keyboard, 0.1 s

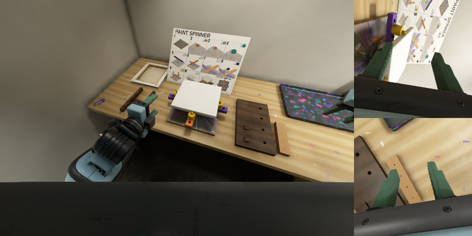R 540 315 248, 27 90 35, 78 1 -62, 44. L -87 337 316, 33 24 91, 9 -97 23, 60. Base. Head 0 53. Camera 505, 0 80 60, 100 0 0

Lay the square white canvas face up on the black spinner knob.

esc
